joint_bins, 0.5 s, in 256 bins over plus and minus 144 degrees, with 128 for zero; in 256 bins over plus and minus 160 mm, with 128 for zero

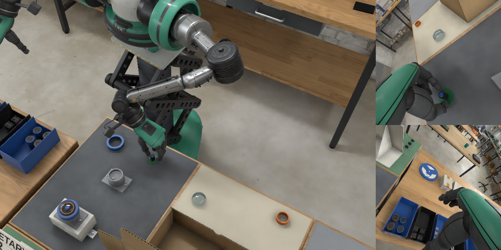R joints 117 11 -67 73 -113 102 -124, 560 15 1218, 0 0 -100, 100 0 0, 96, tips 15 -12 123, 21 106 124, 4 106 125, -13 107 122, -28 104 102. L joints -43 111 39 122 74 -103 148, 396 388 902, 0 1 -100, 18 -98 -1, 13, tips 15 -27 124, 15 -67 126, 6 -43 74, -10 -40 66, -22 -39 60. Torso joints 223. Base. Camera 914 952 2017, -48 -39 -78, -63 78 0

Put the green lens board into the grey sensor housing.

128 128 128 128 128 128 128 255 128 128 128 128 128 128 128 128 128 128 128 128 128 128 128 128 128 128 128 128 128 128 22 128 125 128 128 132 129 128 128 128 128 128 128 128 128 128 128 128 128 128
